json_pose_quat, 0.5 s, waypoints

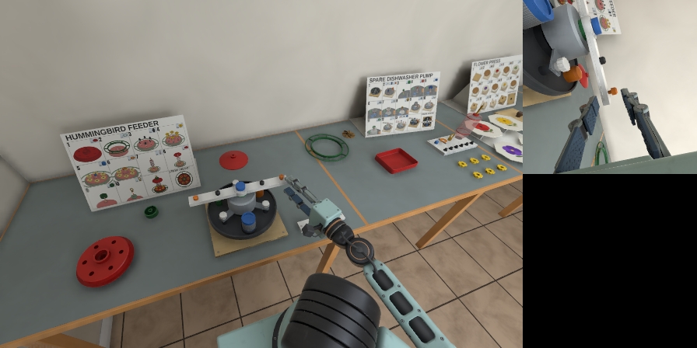R 439 -137 166, 96 27 -3, 3 1 100, 46. Base. Camera -3 109 727, 67 -22 -71, -31 -95 0
{"arm": {"position": [0.439, -0.137, 0.166], "rotation": [0.420, 0.435, 0.572, 0.554], "gripper": 0.046}, "base": [0.000, 0.000, 0.000]}

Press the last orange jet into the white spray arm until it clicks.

{"arm": {"position": [0.447, -0.134, 0.163], "rotation": [0.420, 0.433, 0.572, 0.556]}}
